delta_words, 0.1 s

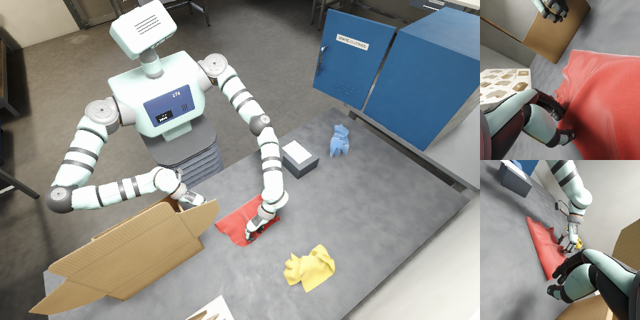R -212 842 416, 8 100 -4, 91 -9 -40, 12, tips 13 27 105, 18 52 106, 3 51 105. L -7 911 333, 9 98 -15, 84 0 54, 29, tips 12 -20 105, 18 -62 105, 3 -59 105. Base. Camera 925, -6 79 61, 100 7 0

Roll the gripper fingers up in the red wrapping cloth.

R right 0 open 1t500500500i500500500m500500500 L down 2 tipaway 0 open 7t500504500i501493500m500496500 B500500500
